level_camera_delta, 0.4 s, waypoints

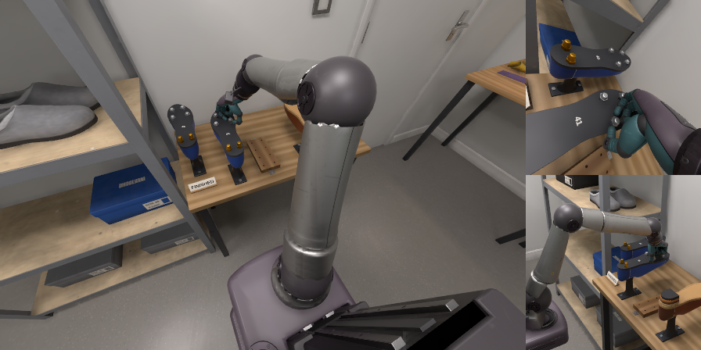R -120 460 601, 2 100 0, -87 2 49, 12, tips 17 28 106, 17 67 108, 6 43 74, -10 40 66, -21 40 59. Base. Camera 626, 0 79 61, 100 0 0

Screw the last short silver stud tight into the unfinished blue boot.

R499498501500448503493t500502500i500493500m500500500r500500500l500499501 B500500500
